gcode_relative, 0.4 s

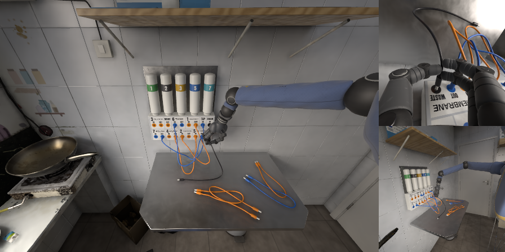R 889 -32 203, 6 30 -95, -33 91 27, 0, tips 0 -12 159, 15 10 160, -15 9 160. Base. Head 7 31. Camera 147 7 772, 85 11 -52, 13 -99 0

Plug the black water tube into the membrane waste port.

G91 G1 X2.5 Y-0.1 Z-1.0 A0.0 B0.0 C0.0 S0.6
